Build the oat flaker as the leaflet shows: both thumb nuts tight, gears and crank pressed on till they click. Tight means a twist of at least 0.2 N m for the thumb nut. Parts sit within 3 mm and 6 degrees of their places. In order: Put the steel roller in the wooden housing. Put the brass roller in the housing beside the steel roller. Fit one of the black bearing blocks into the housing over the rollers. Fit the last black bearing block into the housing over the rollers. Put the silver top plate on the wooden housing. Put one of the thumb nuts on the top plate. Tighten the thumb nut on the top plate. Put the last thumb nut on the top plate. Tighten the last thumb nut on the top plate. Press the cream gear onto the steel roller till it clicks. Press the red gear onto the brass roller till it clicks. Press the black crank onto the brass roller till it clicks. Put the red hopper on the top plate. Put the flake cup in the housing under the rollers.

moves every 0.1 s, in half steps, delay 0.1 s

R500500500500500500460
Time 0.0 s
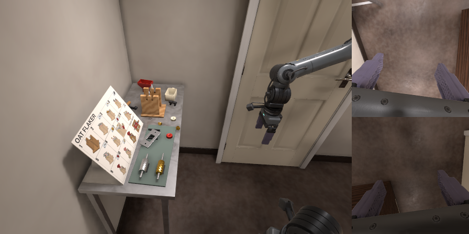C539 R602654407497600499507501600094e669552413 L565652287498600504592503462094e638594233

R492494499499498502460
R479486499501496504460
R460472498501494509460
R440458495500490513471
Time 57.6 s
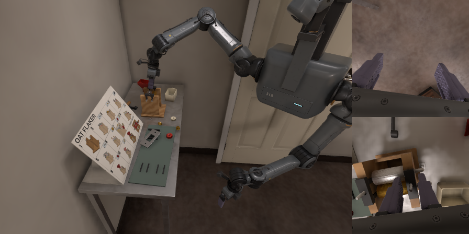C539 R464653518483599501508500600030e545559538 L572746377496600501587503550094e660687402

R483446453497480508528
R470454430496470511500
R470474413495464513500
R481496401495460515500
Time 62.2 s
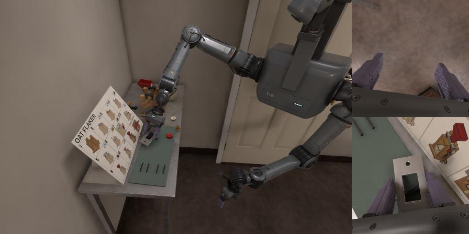C539 R467683436466584457415492552055e523576513 L572746377496600501587503550094e660687402

R475422551504490499500
R470420564504488499500
R472422571504486499500
R475426574505486498500
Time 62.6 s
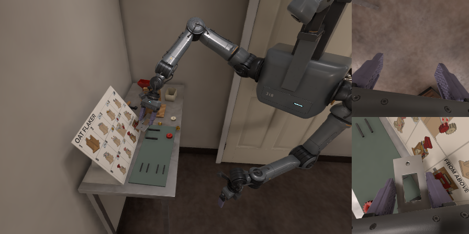C539 R462666448470585457411491545055e529569523 L572746377496600501587503550094e660687402

R477432581503486497500
R481436587501484498500
R489442590499484497500
R494446592497484497500
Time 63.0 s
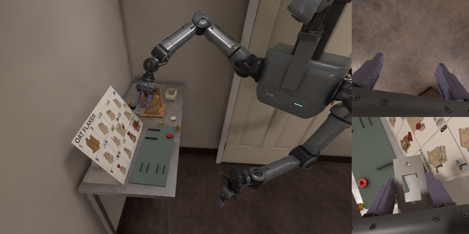C539 R458651466476586455406492534055e537564532 L572746377496600501587503550094e660687402

R503450592495482496500
R510454595491482497500
R518472596487482495500
R525490594484480496500
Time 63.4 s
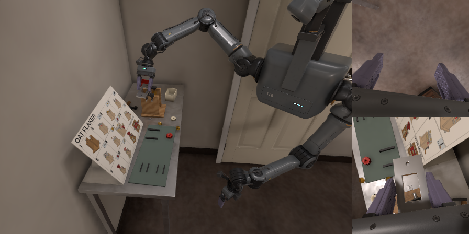C539 R459640487485584447402496522055e545562541 L572746377496600501587503550094e660687402

R526504580484482496500
R522512561488486498500
R514518537492492499500
R508518520496496501500
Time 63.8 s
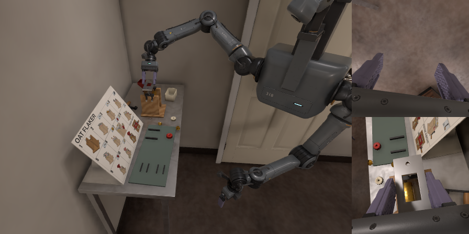C539 R464642503493578437400500510055e550565549 L572746377496600501587503550094e660687402

R504516508498498499500
R501510503
hold
hold
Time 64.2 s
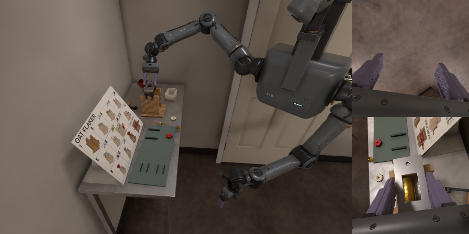C539 R465645505495577436400500508055e550568551 L572746377496600501587503550094e660687402

hold
R498508499
R498516499
R498522499
R500522500
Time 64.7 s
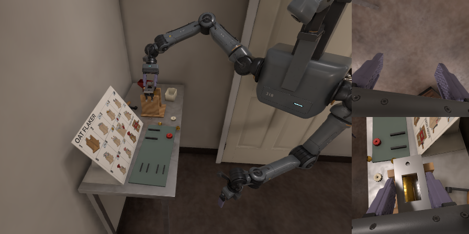C539 R465647505495577436400500509055e550568551 L572746377496600501587503550094e660687402

R499522502
R499518502
R500510500
hold
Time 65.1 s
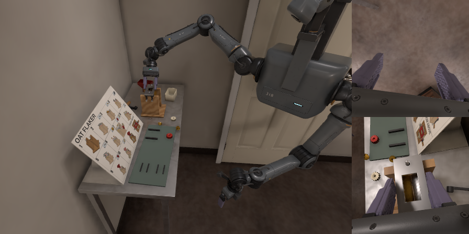C539 R465651505494577436400500509055e548570551 L572746377496600501587503550094e660687402

hold
R500500500500498500513
hold
hold
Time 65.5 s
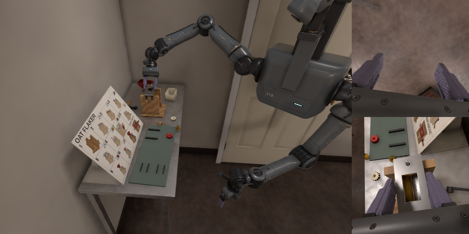C539 R465651505495577436400500508055e548571551 L572746377496600501587503550094e660687402

hold
hold
hold
R499498502
R501488509
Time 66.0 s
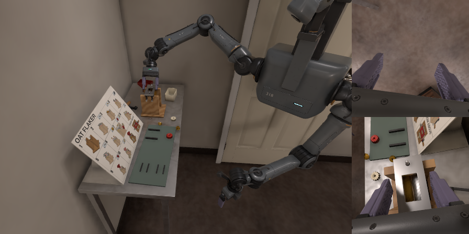C539 R465651505495577436400500508068e548571551 L572746377496600501587503550094e660687402

R505474517502500501474
R515452518504496501500
R526432511505488504500
R539418493508482507500
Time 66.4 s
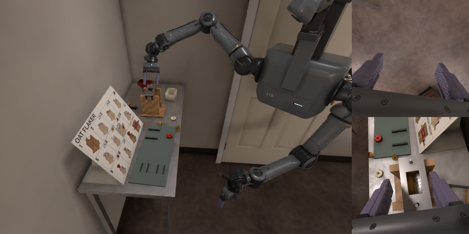C539 R467643508496578437400499505068e551567551 L572746377496600501587503550094e660687402

R552414474512476509500
R557414465514474509500
R556418463513472511500
R561430456514466514500
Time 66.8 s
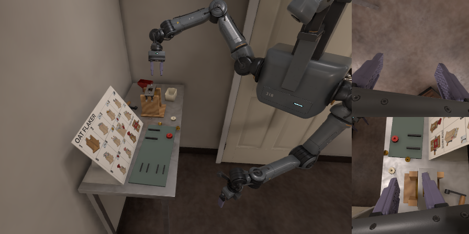C539 R478625502500583444401491487042e561552546 L572746377496600501587503550094e660687402

R565450449518458515500e545450463
R565486443522452516500e528470476
R560522441523450519500e509488486
R549556441525452520500e490500492
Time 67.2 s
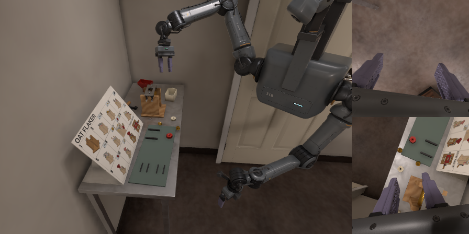C539 R492618491505591458413484454042e571541538 L572746377496600501587503550094e660687401

R541576445523454519500e470510495
R533588450520456516500e453522500
R527592455520458516500e442534502
R525594456518460515500e432544501
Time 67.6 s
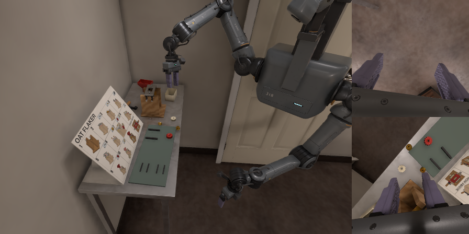C539 R501635479503597476436484425042e565543537 L572746377496600501587503550094e660687402

R525594456518462515500e431538485
R522594457517464517500e438520460
R522594457517464517500
R522594457518464515500
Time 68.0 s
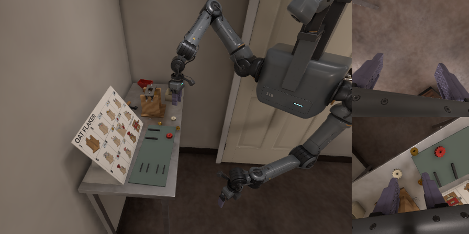C539 R506656470496599490463489408042e550550533 L572746377496600501587503550094e660687401

R521590459516464514500
R517580464513470511500e443532435
R511566474510478508500e451538453
R504548484506488506500e468526465
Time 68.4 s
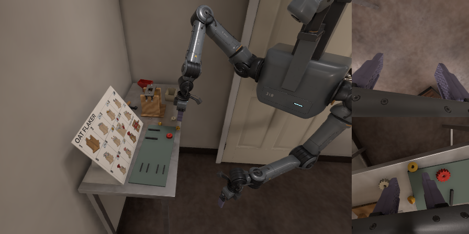C539 R510675461488599500487498401042e537554516 L572746377496600501587503550094e660687401

R500530494503494503500
R499520497
R498512499
hold
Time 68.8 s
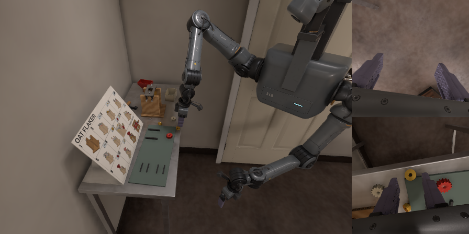C539 R510681460486599502492501400042e532559510 L572746377496600501587503550094e660687402

hold
R500500500
hold
R500502500
R497510501502498501500
R497522501504496499500
